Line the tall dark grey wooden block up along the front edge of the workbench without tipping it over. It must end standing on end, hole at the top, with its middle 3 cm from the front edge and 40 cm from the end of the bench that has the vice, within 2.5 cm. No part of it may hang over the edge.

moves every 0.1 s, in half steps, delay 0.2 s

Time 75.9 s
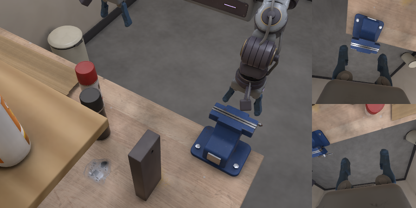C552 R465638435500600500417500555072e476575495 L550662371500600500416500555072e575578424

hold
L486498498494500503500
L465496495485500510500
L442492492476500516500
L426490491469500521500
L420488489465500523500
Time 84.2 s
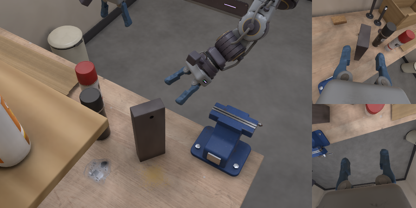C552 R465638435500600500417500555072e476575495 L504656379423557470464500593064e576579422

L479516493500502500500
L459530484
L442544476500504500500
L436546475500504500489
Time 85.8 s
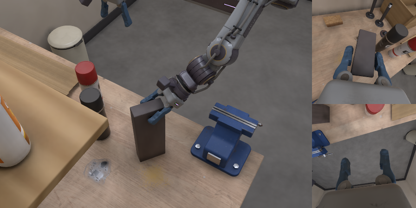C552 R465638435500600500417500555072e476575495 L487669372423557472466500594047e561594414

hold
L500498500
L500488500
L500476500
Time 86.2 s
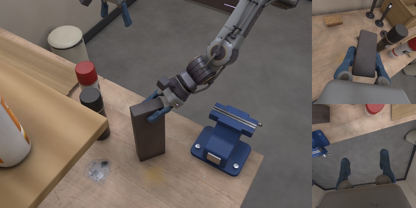C552 R465638435500600500417500555072e476575495 L487669372423557472466500594038e561594414

L498456498
L500446498
L500454500
L500474500
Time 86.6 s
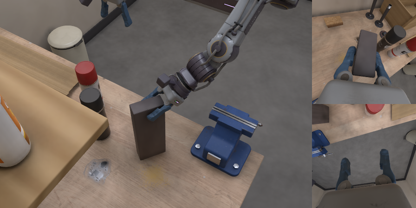C552 R465638435500600500417500555072e476575495 L487666372423558472466500594038e562592415

hold
hold
hold
L502498516500510500500
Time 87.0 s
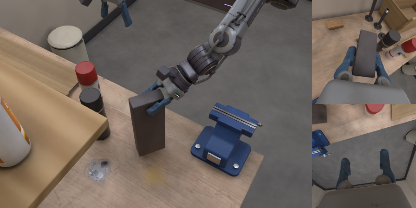C552 R465638435500600500417500555072e476575495 L487660372423557472466500594038e564589417

L503498534500520500500
L505498550500528500500
L504500558500534500500
L505498562500540502500
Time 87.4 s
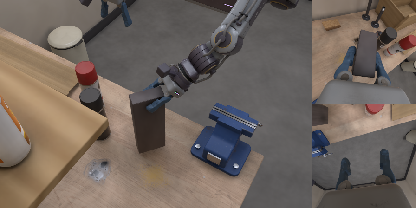C552 R465638435500600500417500555072e476575495 L487660376421557478472500596038e564588417

L505498566500544502500
L506498568500546502500
L506500568500546500500
L508500570500548500500
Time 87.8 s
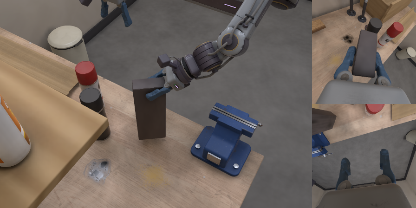C552 R465638435500600500417500555072e476575495 L488660387418557497496500600038e567588416

L508498570500548500500
L508498570500548500500
L508498570502546500500
L508500568502544502500
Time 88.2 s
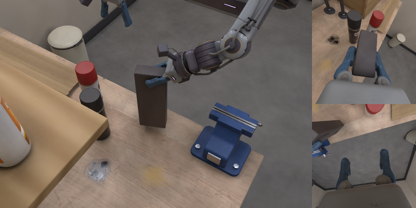C552 R465638435500600500417500555072e476575495 L489660399421558520524500597038e568588415

L509502563500540502500
L508510555500532502500
L507522548500524500500
L503534532
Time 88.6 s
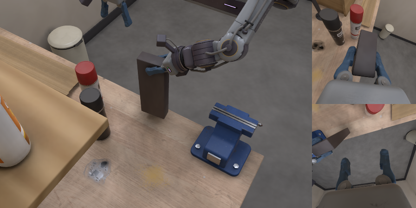C552 R465638435500600500417500555072e476575495 L491660410428557539548500588038e567590414

L503540518
L501536506
L502526502
L500514500
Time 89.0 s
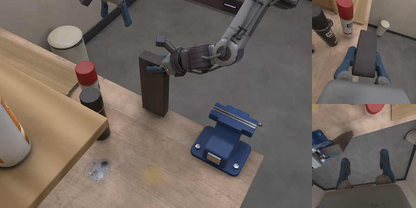C552 R465638435500600500417500555072e476575495 L491666416431557545554500584038e564592413

hold
hold
hold
L500502500500500500520
hold
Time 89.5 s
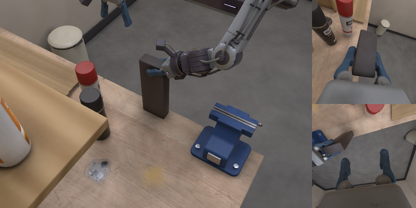C552 R465638435500600500417500555072e476575495 L491669416432557545554499584038e563594412

hold
L502502500
hold
hold
hold
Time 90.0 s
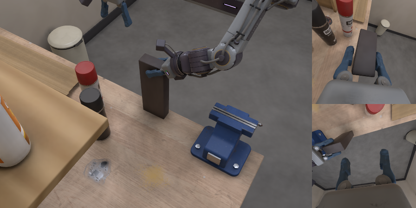C552 R465638435500600500417500555072e476575495 L492669416432557545554499584050e563594412

hold
L507492495500500500514
L522478487
L541462474
L555448464
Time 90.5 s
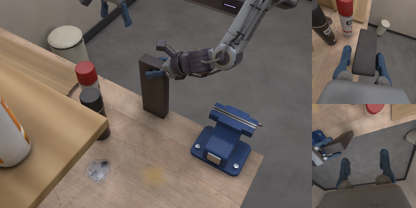C552 R465638435500600500417500555072e476575495 L492669416432557545554499584058e563594412

L564438456
L570428453
L566428456
L559434463
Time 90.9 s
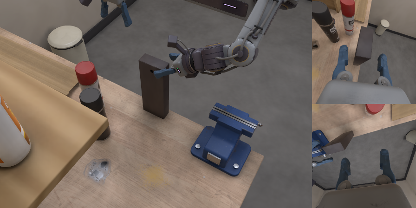C552 R465638435500600500417500555072e476575495 L500661410431557545554499584072e571589413

L543452474
L524474486
hold
hold
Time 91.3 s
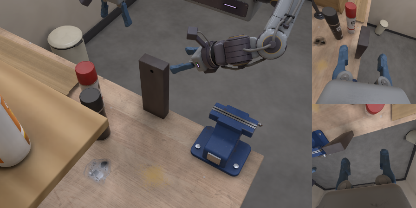C552 R465638435500600500417500555072e476575495 L511649403431557545554499584072e582584414

hold
hold
hold
hold
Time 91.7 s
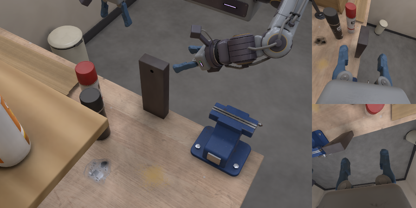C552 R465638435500600500417500555072e476575495 L512648403432557545554499584072e583583414

hold
hold
hold
hold
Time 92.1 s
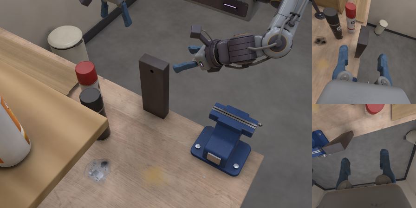C552 R465638435500600500417500555072e476575495 L512648403432557545554499584072e583583414

hold
hold
hold
hold
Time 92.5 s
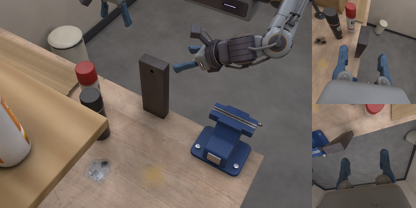C552 R465638435500600500417500555072e476575495 L512648403432557545554499584072e583583414

done
